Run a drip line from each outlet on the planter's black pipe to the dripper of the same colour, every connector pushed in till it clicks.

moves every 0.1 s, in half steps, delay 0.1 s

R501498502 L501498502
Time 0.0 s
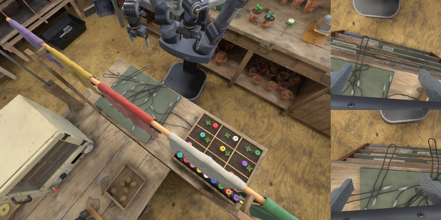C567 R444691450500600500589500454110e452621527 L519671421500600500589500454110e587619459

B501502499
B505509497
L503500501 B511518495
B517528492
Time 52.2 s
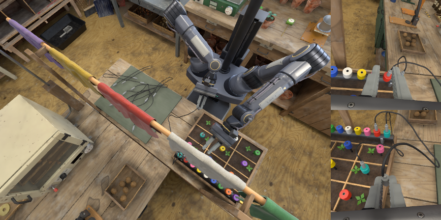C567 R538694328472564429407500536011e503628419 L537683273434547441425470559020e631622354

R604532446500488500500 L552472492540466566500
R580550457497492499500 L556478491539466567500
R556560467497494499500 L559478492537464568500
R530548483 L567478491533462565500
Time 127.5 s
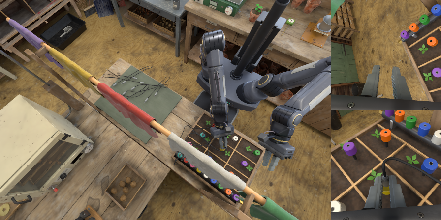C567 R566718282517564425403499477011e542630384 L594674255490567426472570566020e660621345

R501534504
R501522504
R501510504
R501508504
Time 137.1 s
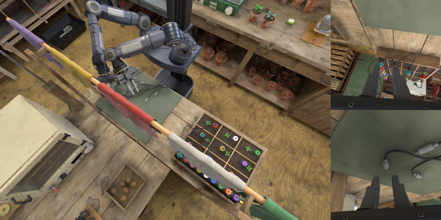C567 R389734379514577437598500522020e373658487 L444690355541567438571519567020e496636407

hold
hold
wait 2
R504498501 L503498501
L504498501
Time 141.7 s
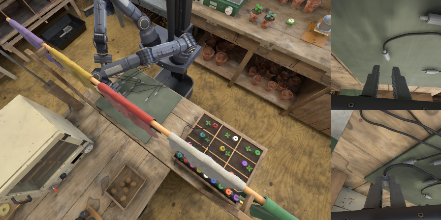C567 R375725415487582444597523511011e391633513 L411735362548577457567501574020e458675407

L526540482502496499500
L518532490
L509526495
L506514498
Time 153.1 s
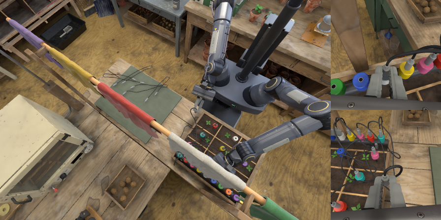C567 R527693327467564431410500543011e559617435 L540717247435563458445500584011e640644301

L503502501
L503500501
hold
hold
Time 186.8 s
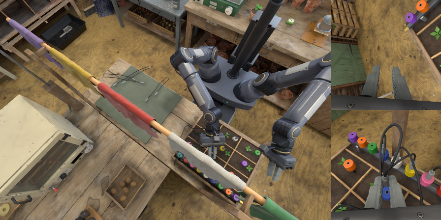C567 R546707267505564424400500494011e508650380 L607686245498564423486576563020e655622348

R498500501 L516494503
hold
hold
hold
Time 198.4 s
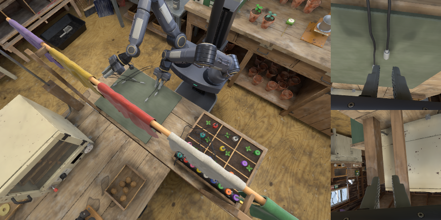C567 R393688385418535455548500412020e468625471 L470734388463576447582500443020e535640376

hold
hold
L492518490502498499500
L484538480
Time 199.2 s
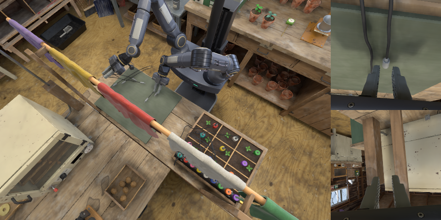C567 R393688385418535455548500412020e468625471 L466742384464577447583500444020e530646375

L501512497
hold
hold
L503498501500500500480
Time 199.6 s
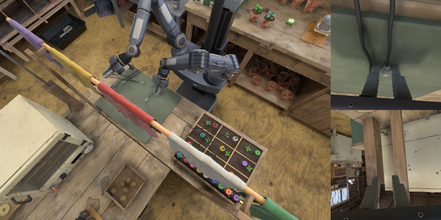C567 R393688385418535455548500412020e468625471 L465746383464577447583500444020e529648375

hold
hold
hold
hold
hold
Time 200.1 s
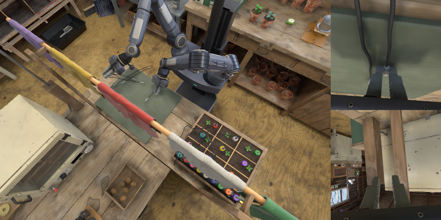C567 R393688385418535455548500412020e468625471 L465746383464577447583500444011e529648375

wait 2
R511504500 L506490498
R525512498502500499500 L511476494500498500500
R554530496505496496500 L528454482497494499500
R584548492507490491500 L549438466493492498500
R609560491512484485500 L578440445489488498500
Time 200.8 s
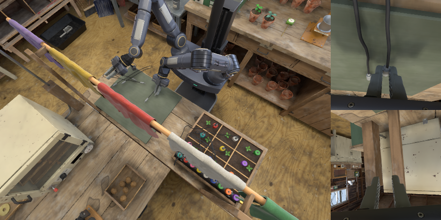C567 R398691384419537454549501413020e469624471 L468741381465577446584499445011e532644374

R626570490519478481500 L598450429486482496500
R632576489523474475500 L608462422484480497500
R632578489524470472500 L612470420484482497500e573468485
R629584488526468472500 L616476419483482495500e577472483
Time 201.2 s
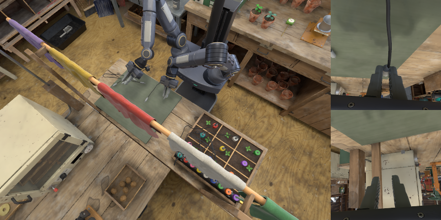C567 R426708381435555448564503423020e471623470 L489730365474571434590492456011e552633370

R625590488526470472500 L612478420486484496500
R600590488521476476500e463518449 L600478429489488498500
R574586489517480481500 L587478440493490498500
R539562490509488488500 L554484462
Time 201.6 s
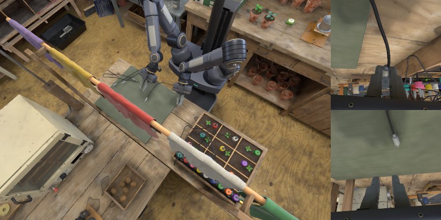C567 R448724379455573448577502436020e467625463 L509725350481565426593488466011e565628369

R519536493 L531490480
R506514498 L514494493
hold
hold
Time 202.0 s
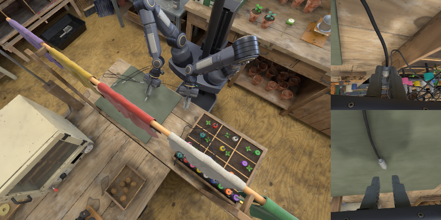C567 R453733377462577448581500441020e461629456 L517723345484564425594487468011e573626369

hold
hold
R501500502
R499500503 L499498503
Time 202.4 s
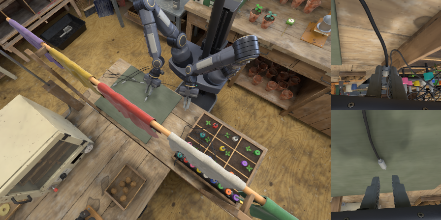C567 R453733377462577448581500441020e461629456 L517723344484564425594487468011e573626369

R497500503
hold
hold
L503500501
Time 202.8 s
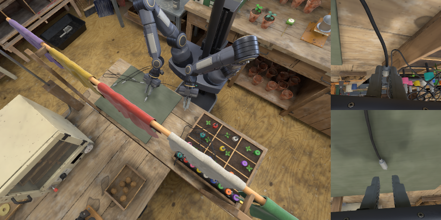C567 R452734377462577448580500441020e461629456 L516723345484564425594487468011e573626369

hold
R503498501
hold
hold
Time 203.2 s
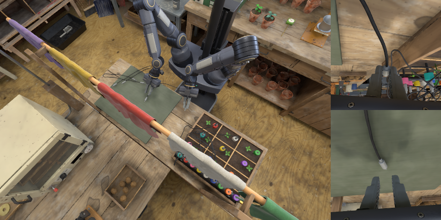C567 R452734377462577448580500441020e461629456 L516723345484565425594487468011e573626369

hold
hold
hold
R491510493500488500500
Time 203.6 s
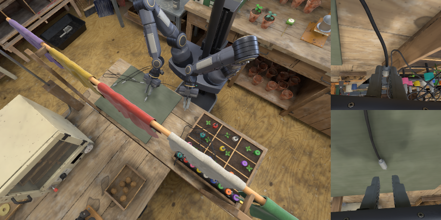C567 R452734377462577448580500441020e461629456 L516723345484565425594487468011e573626369

R481524483500474500500
R479532484500470500500
R485532486500472500500
R494530494500482500500
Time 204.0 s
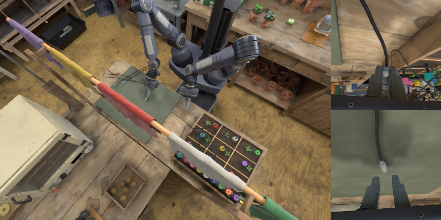C567 R449738374470577444588500453020e457632456 L516723345484565425594487468011e573626369

R499528496
R501524497
R499518498
R502510499
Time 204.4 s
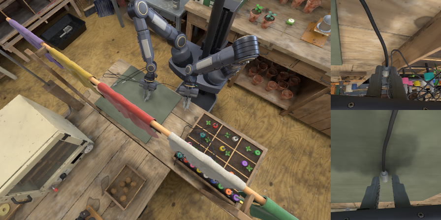C567 R448745373474577441592500460020e450638453 L516723345484565425594487468011e573626369

hold
hold
R501498502498500501480
hold
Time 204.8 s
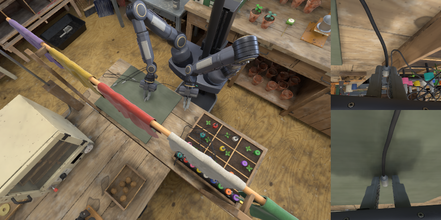C567 R448746373474577441592500460020e450638453 L516723345484564425594487468011e573626369

R501498502500500500500
R503498501
hold
hold
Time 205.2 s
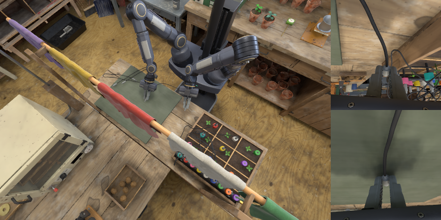C567 R448746373474577441592500460011e449638453 L516723345484565425594487468011e573626369

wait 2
R504490505499498503500 L502488499497500503500
R506476511498496505500 L501474497494498506500
R509446518496490512500 L502444489494492519500
R510420522493480524500 L503422478496482531500
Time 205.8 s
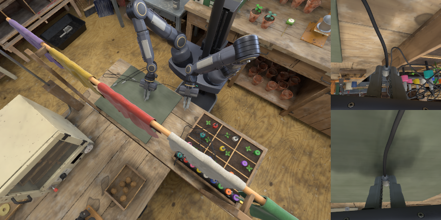C567 R448742374474575440592502462011e453635457 L516720344482562424595489469011e578624372

R506410517494458536500 L506424468510466545500
R498420507497440546500 L507440466521454554500
R492434501501434551500 L506454468529448558500
R490442497505432556500 L505462471532446561500
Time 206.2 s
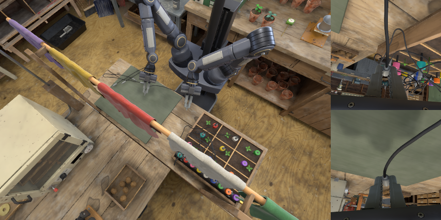C567 R449725377476566429596528494011e464627471 L517705337482563425597524496011e592622377

R492450496507434557500 L505470473534448560500
R492456494510436558500 L504474475535450558500
R490458495511436560500 L502474476536448559500
R490462495512438559500 L501476474534448560500
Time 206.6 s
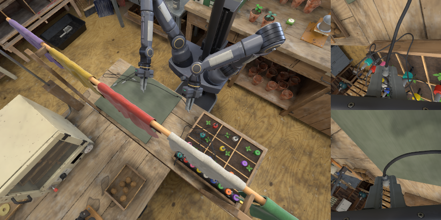C567 R447716376484563424574559533011e466627478 L518700332480572434576554536011e598621380

R488462496513438561500 L503476473534448560500
R490462495514438563500e487514524 L503476473536448559500
R487462494513438561500e488514519 L501476472535448558500
R487462494513438561500e483516517 L500476470534448560500
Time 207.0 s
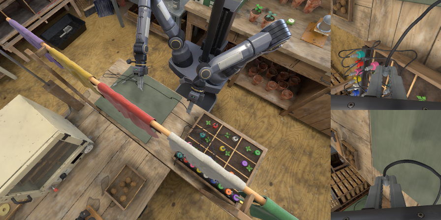C567 R444709375490566425521575563011e464629485 L518695326471578445529562573011e604621383

R485460493511438562500e478518516 L501474468534448560500
R483458493510440564500e477518512 L503470465534448560500
R483458493509442562500 L502468463533448558500
R482456491508442565500 L502466459531448559500
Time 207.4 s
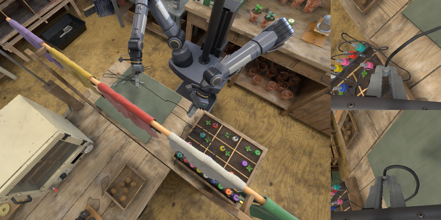C567 R440699373492569428451560563011e458634489 L517689318456575451467537587011e607621386

R478450491507446568500 L503462454526454555500
R476444492506450570500 L503458454519462546500
R476436492504458566500e479518507 L504462464511476530500
R476436492503468556500e469528509 L505476479503488516500
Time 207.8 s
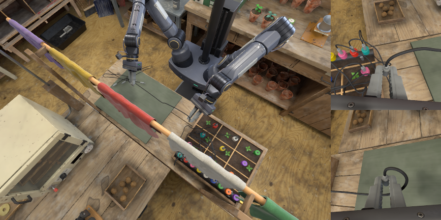C567 R435689371486568428410521538011e454638490 L517681309445566449434503575011e608621387

R481450494500484536500e480520505 L501488491
R489466498498494518500e496506501
R498482501
L503498503
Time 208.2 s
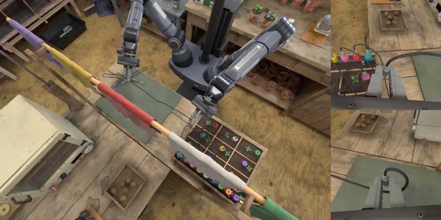C567 R431680370479565427404500528011e452640491 L517679307444564447431500573011e608622387

hold
hold
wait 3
R503500501
hold
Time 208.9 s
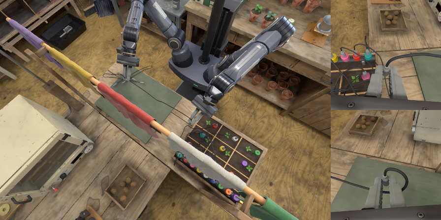C567 R431679370479564427404500528011e452640491 L518679307444564447432500573011e608622387

hold
hold
B500502500
B500509500
B500519500
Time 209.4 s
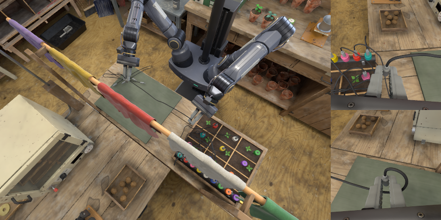C567 R431679370479564427404500528011e452640491 L518679307444564447432500573011e608622387

B500529500
R508496497501500502500 B500538499
B500546499
B500554499
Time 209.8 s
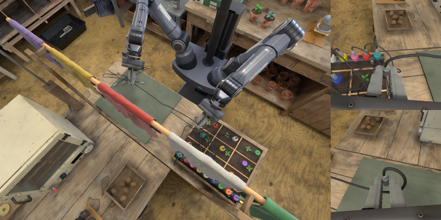C567 R442679362478564427404500528011e466640481 L528679299444564447432500573011e621622377

B499560500
B499566500
B500567499
B500571499
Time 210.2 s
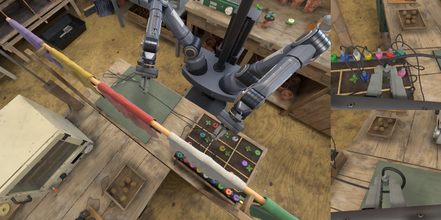C567 R461679349478564427404500528011e481640470 L547679286444564447432500573011e637622366

B500571499
B500570500
B500567499
B500565499
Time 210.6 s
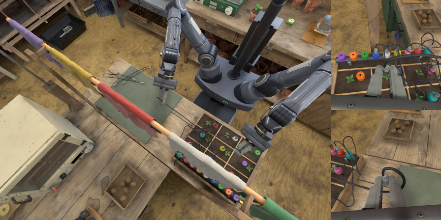C567 R485679332478564427404500529011e505640453 L570679268444564448432500573011e661622348

B500558499
B499552500
B499544500
B500536500
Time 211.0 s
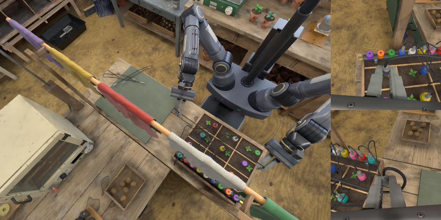C567 R507679315478565427404500529011e530640435 L592679252444564448432500573011e685622331

B500527500
B500517500
hold
hold
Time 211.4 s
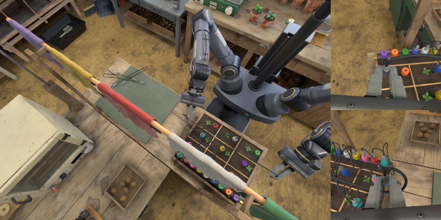C567 R515679309478565427404500529011e536640431 L601679246444564448432500573011e691622326

hold
hold
hold
hold
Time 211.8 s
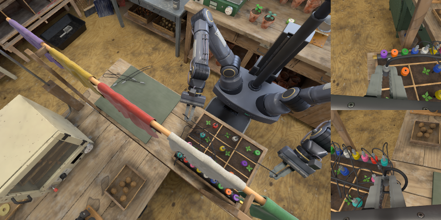C567 R514679310478564427404500529011e536640431 L600679246444564448432500573011e691622326

R509504497 L493502498
R521512488 L479508495
R544528469 L450518486500504500500
R567542455 L424526476500506500500
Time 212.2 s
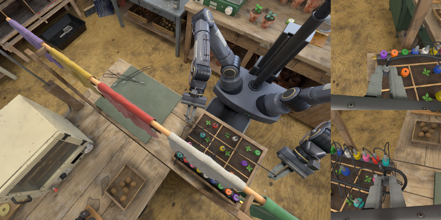C567 R517681308478564427404500529011e537637427 L597680245444564448432500574011e688622321

R579548447 L399530468500510500500
R578546449 L381532464499514503500
R557532463 L379544464499516503500
R532518482 L392560470498514501500
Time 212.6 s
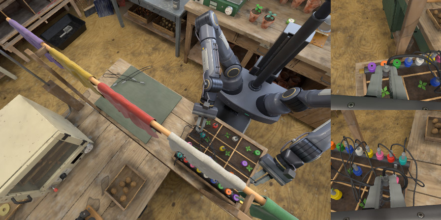C567 R532691297478564427404500529011e539633415 L574688238439564453439500579011e671627304

R515506495 L420572477498510501500
L445576483499508503500
R503498501 L473560490
L490536495
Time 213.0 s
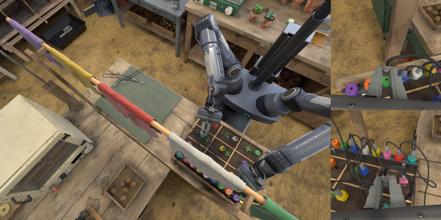C567 R534693295478564427404500529011e538633413 L558703234436564457445500583011e658635294

L500512500
hold
hold
L501498502
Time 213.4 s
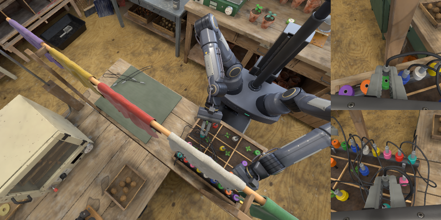C567 R534693295478564427404500529011e538633413 L558706233436563457445500583011e657635294

hold
hold
R501498502
R499498503
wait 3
L499518503502500495500
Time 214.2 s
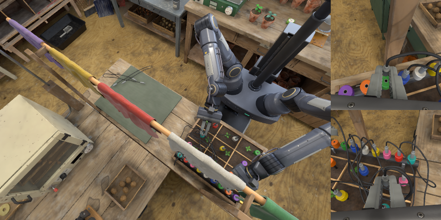C567 R534693295478564427404500529011e538633413 L558706233436563457445500583011e657635294

L498536505505500490500
L498538505506500492500
L499528504504500494500
L501524504
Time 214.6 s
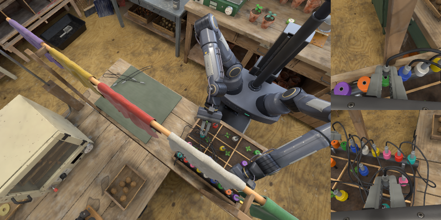C567 R534693295478564427404500529011e538633413 L557712234439568459445500583011e655637292

L501522502
L501524502
L503526501
L503530501
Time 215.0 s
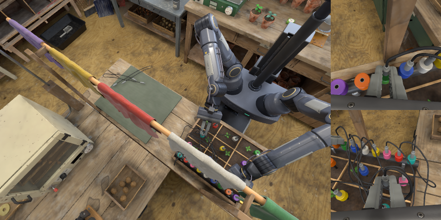C567 R534693295478564427404500529011e538633413 L557716234439568459445500583010e652638291

L503534501
R500500500 L503534501
L503524501
L503512501
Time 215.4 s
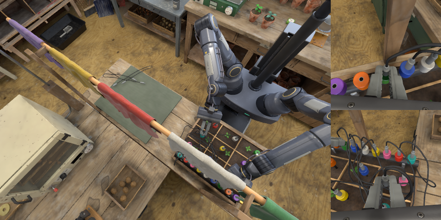C567 R534693296478564427404500529011e538633413 L557718234438567459445501583010e651639291

L503500501
L503496501
hold
hold
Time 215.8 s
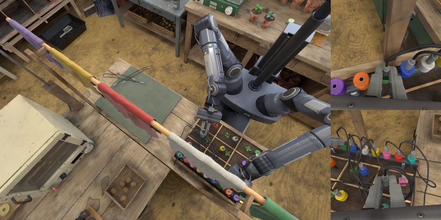C567 R534693295478565427404500529011e538634413 L557718234440569460445500583010e652639291

hold
L503496501500500500510
L503496501500500500509
hold
hold
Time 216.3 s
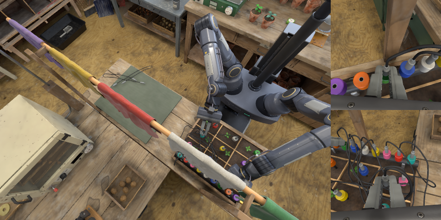C567 R534693295478564427404500529011e538633413 L557718234440569460445500583010e652639291

hold
hold
R503500501 L501498504
R513500500 L506492506498500501500
R527502497 L514480510
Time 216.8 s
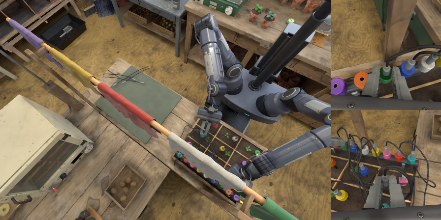C567 R534693295478564427404500529011e538633413 L557717234440569460445500583019e653638291

R555502489500498500500 L529454517495500504500
R589502481e496500459 L544426523491500505500
R617500478500496500500e496502440 L559402517488498508500
R633496474500492500500e497504427 L573394508486494507500
